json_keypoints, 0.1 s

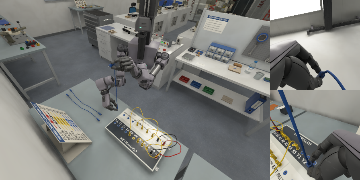R 650 -18 183, -17 63 -76, 99 11 -13, 2, tips 15 34 124, 21 56 126, 5 45 64, -12 42 58, -28 39 53. L 703 17 610, 70 -71 11, -4 -19 -98, 1, tips 14 -33 124, 21 -55 125, 5 -44 67, -12 -42 59, -27 -39 54. Base. Camera 1170 263 936, -70 -19 -68, -32 95 6
{"right": {"points": [670.1, -92.8, 273.8, 638.9, -18.9, 183.9, 660.5, -16.4, 181.1], "thumb": [14.5, 33.6, 124.4], "index": [21.2, 56.4, 126.3], "middle": [5.0, 44.7, 64.1], "ring": [-11.6, 41.8, 57.7], "little": [-27.5, 39.3, 52.7]}, "left": {"points": [619.6, 101.9, 597.1, 702.9, 14.9, 599.3, 703.8, 18.9, 620.2], "thumb": [13.7, -33.5, 124.4], "index": [21.2, -55.5, 125.4], "middle": [5.0, -44.1, 66.7], "ring": [-11.6, -42.0, 58.6], "little": [-27.4, -38.7, 54.0]}, "base": [0.0, 0.0, 0.000]}

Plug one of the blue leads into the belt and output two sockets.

{"right": {"points": [670.1, -92.8, 273.9, 639.8, -18.8, 183.8, 659.5, -16.5, 181.3], "thumb": [16.8, 41.9, 122.2], "index": [20.2, 46.9, 122.8], "middle": [5.0, 44.7, 64.0], "ring": [-11.6, 42.2, 57.2], "little": [-27.4, 39.3, 52.2]}, "left": {"points": [619.6, 101.9, 590.1, 703.0, 15.1, 592.9, 703.8, 18.8, 612.6], "thumb": [16.7, -38.5, 123.4], "index": [21.2, -50.8, 123.8], "middle": [5.0, -44.1, 67.2], "ring": [-11.6, -41.5, 59.2], "little": [-27.6, -38.6, 54.1]}}
